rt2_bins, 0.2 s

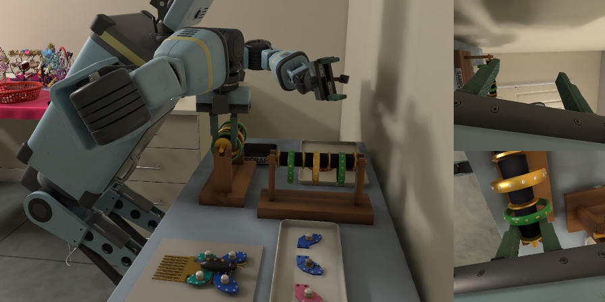R 363 -261 131, -1 5 -100, 100 0 -1, 29. L 616 13 225, 36 -91 18, -24 9 97, 86. Base. Camera 530 -1179 431, -16 93 -33, 99 17 -2

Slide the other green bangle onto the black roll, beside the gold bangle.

0 128 128 123 128 128 128 213 128 128 128 128 128 128 55 128 128 128
